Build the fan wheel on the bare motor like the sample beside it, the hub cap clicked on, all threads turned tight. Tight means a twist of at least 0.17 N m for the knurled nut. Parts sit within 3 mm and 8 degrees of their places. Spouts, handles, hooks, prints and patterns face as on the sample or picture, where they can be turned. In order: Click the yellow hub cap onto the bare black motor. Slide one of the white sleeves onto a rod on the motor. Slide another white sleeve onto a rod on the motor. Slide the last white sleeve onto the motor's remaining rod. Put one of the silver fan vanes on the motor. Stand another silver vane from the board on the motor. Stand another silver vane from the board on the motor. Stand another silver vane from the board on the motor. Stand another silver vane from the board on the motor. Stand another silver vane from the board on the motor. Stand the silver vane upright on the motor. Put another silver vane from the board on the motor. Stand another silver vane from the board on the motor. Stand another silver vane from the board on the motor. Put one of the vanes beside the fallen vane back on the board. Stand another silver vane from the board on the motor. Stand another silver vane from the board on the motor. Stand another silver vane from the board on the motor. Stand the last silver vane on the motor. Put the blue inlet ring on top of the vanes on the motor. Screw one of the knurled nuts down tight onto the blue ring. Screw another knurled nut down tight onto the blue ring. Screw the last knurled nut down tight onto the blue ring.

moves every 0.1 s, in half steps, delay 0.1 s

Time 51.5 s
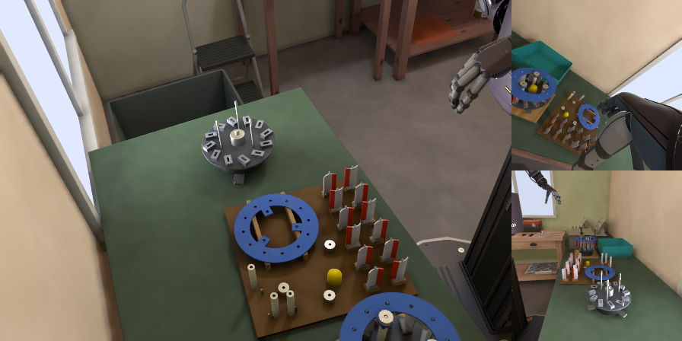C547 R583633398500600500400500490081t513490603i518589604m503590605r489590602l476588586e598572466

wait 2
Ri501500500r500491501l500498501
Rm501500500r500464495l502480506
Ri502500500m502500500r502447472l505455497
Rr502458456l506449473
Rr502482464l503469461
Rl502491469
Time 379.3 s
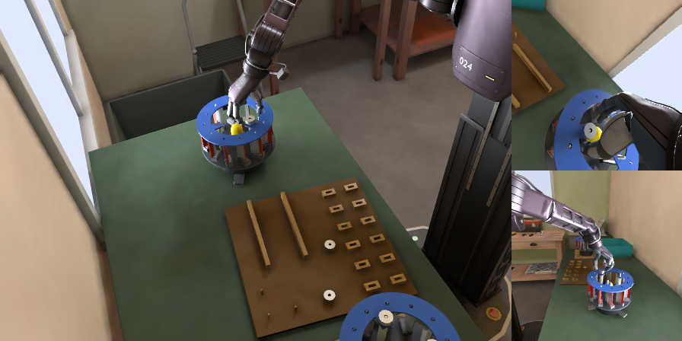C547 R479704482512599509419515444039t512513605i520565606m506565605r492534555l482533550e531632542

R502500496499408501500
R504502496500404500500
R506504497500400500500
R507504496500392500500
R507506496500386500500
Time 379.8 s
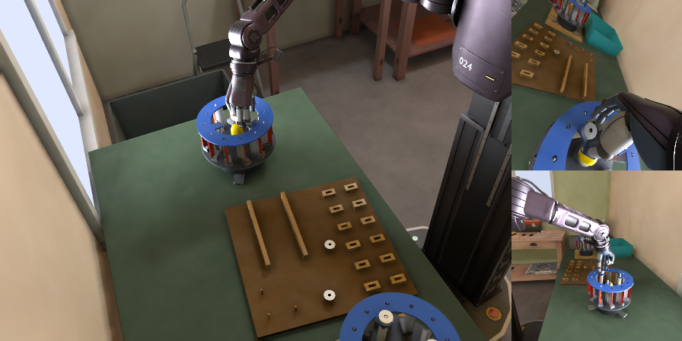C547 R479705482502599515489515402039t512513605i520565606m506565605r492534555l482533550e527635536

R507506499500382500500
R506506500500384500500
R504506502500400500500e469504433
R504504502500418500500e473482437
R503500500500452500500
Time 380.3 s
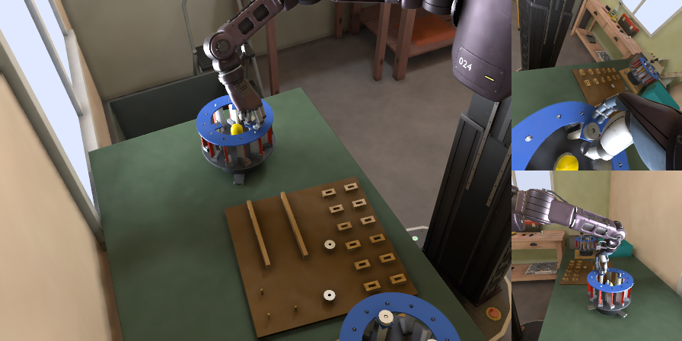C547 R480707482490599509575514435039t512513605i520565606m506565605r492534555l482533550e519637519

R503498500501482501500
hold
hold
R501498499500500500500
hold
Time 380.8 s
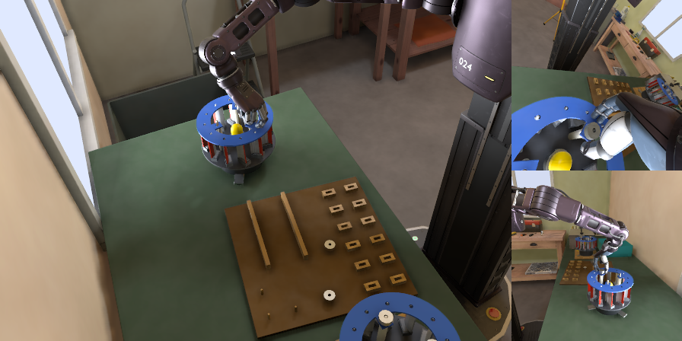C547 R480707482488599508584514447039t512513605i520565606m506565605r492534555l482533550e518637518

hold
Rt500505500i500494500m500496501
hold
Rt500505500i500494500m500495500
Rt500505500i500493500m500494500
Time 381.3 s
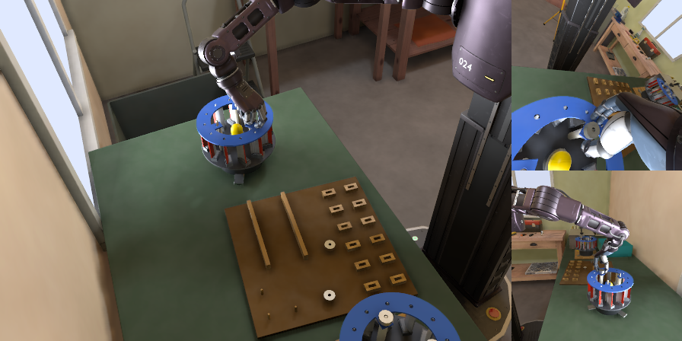C547 R480707482488599508584514447031t512517605i520560606m506561606r492534555l482533550e518637517

Rt500505500i500493500m500494500
Rt500505500i499493500m500494500
Rt500500499m500494500
Ri499498499m500494499
Rt500505499i500495499m500498499
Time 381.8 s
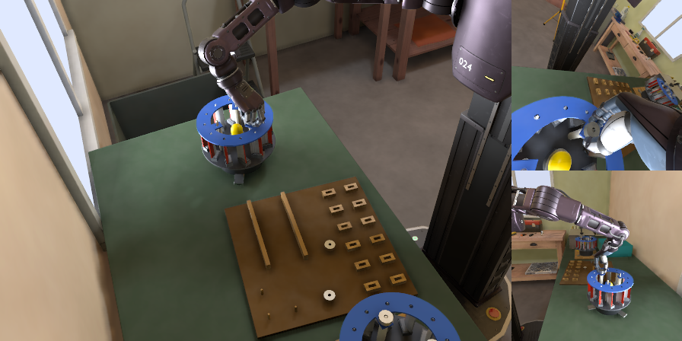C547 R480707482488599508584514447021t512520604i520553606m506553606r492534555l482533550e518637517

Rt501512498i499493498m500497498r500500499l500500499
Rt502517496i499491497m499495497r500500497l500500498
Rt502517496i498490497m499493497l501500498
Rl501500498
Rt502513497i498491497m500494498r500500498l501500498
R503498500500512500500t502511497m500495498r500500498l500500498e504492507
R501500499500540500500i499492497r500500498l500500498
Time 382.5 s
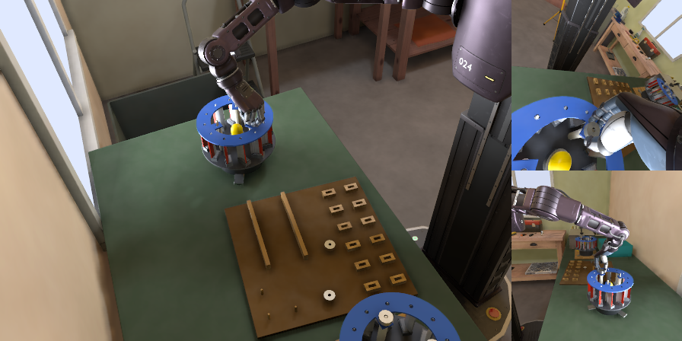C547 R480707482488599508583514446018t511522605i520553606m505553605r492534552l483533547e518636518

R501500499500570500500t503511497r500500498l500500498
R500498500501596501500t503512497r500500498
R500498500501614501500t503514497i498491498r500501498l500501498
R500500500499620501500t503515496i498490497m500493497
R500498500499614501500t503516496
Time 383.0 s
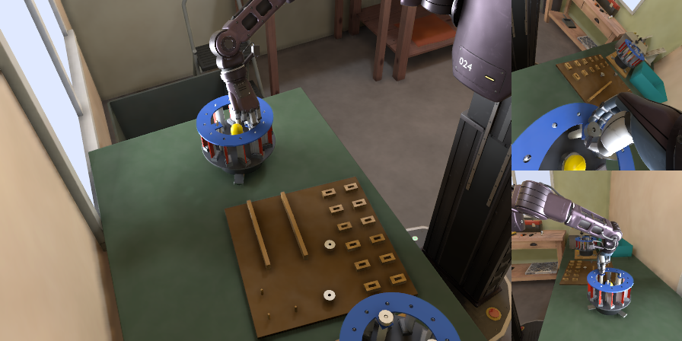C547 R479707482497599515523515404018t512523604i521553606m505553605r492534548l482534544e525634533

R501498501499600501500r500501499l500501499
R501500501499590501500e522480529
R501500501500584500500t504515495e516490523
R503500500500586500500e514508520
R503500500500586500500
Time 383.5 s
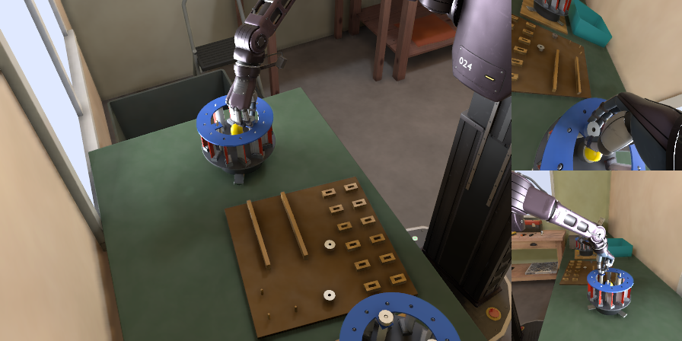C547 R479707482509599511442514420018t511523604i521553606m506553605r492535547l482535543e530632541

R504498502501594501500
R503498503501606501500
R503500503501616501500
R504500502501618501500
R504498502503618500500
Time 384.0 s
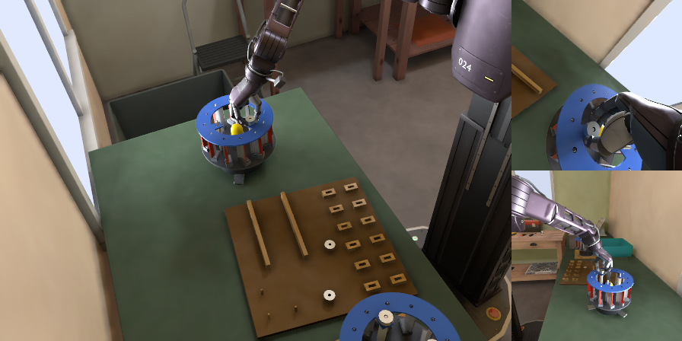C547 R479707483514599500401514497017t512523604i521553606m506553605r492535547l482535543e527633537

R504500502501620499500t505515496i497488496r499501499
R506500500501620499500
R506500500503620500500
R507498499503620500500e464436402
R506498500503620500500e471442400
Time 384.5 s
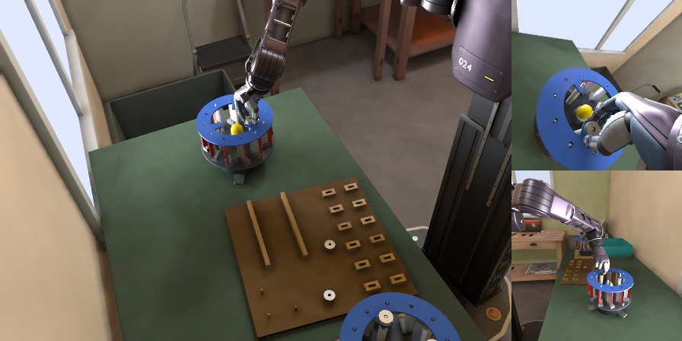C547 R480707483507599487449515585018t514522604i520553606m506552605r491536547l482535543e518628518

R504498499501606499500e481468419
R504498499501588499500e487484437
R503498497501556499500
R503498497501526499500t502516495m499495498
R501498499
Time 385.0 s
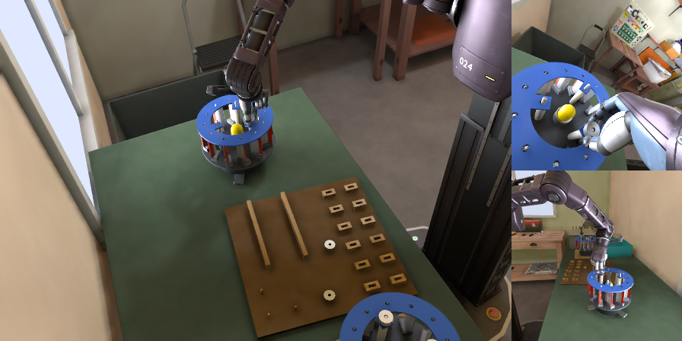C547 R480707483497599486521514597018t514522604i520553606m505552605r491536547l482535543e516624505

Rt502515496i499489496
Rt502511497i499491497m500497499
Rt501507498i499494498m500498499
R501496499t500502500i499499500m500499500
Rt500499500i499502500m500501500
R503496500t500497500i499503500m500503500
R503496500500490500500t500494500i500508500m500507500r500500501l500500501
